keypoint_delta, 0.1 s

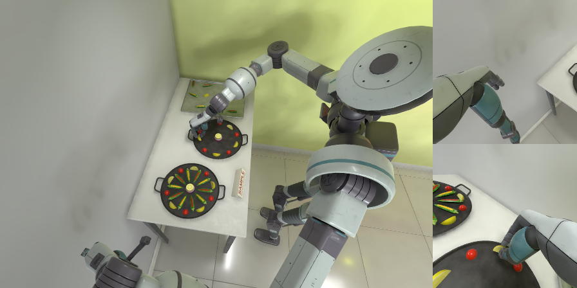R -77 1001 753, -1 99 -12, -100 -2 -5, 0, tips 22 43 153, 25 70 156, 9 55 84. L -301 775 70, 0 100 0, 93 0 -37, 119, tips 21 13 152, 30 -130 154, 6 -130 154. Base. Camera 1925, 3 82 57, 100 -3 0

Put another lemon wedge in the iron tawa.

R501503498500500498500500498t501505499i501496498m500499500 L500500500 B500500500
